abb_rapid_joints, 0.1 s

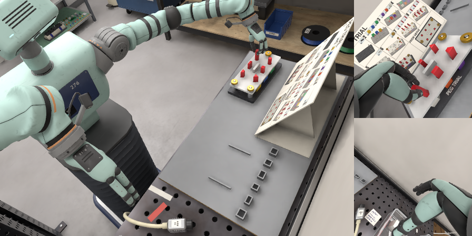R joints 131 60 -90 94 -113 93 -146, 525 -110 402, 0 0 -100, 100 0 0, 81, tips 13 -10 103, 18 89 104, 3 89 105. L joints -2 76 25 66 119 -83 -18, 386 670 109, 1 -2 -100, -99 17 -1, 9, tips 13 -28 104, 18 -49 105, 3 -51 105. Torso joints 254. Base. Camera 823 -149 866, -51 38 -78, 75 64 -18
T_ROB_R: MoveAbsJ [130.9,59.9,-89.9,93.9,-113.3,93.4,-145.7], vmax, fine, tool0;
T_ROB_R: g_MoveTo 80.6;
T_ROB_R: Set_thumb [12.6,-10.3,103.3];
T_ROB_R: Set_index [17.8,89.0,104.3];
T_ROB_R: Set_middle [3.4,89.5,105.3];
T_ROB_L: MoveAbsJ [-2.3,75.8,24.8,66.5,119.5,-82.9,-18.1], vmax, fine, tool0;
T_ROB_L: g_MoveTo 9.5;
T_ROB_L: Set_thumb [12.7,-27.9,104.3];
T_ROB_L: Set_index [17.6,-49.1,105.1];
T_ROB_L: Set_middle [3.0,-50.8,104.9];
Set_torso [253.6];
Set_base [0.0,0.0,0.0];

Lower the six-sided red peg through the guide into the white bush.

T_ROB_L: MoveAbsJ [-1.3,75.6,24.2,65.5,120.0,-83.7,-19.3], vmax, fine, tool0;
T_ROB_L: g_MoveTo 0.0;
T_ROB_L: Set_thumb [12.2,-31.1,103.4];
T_ROB_L: Set_index [18.1,-48.1,104.8];
T_ROB_L: Set_middle [3.3,-48.2,103.8];
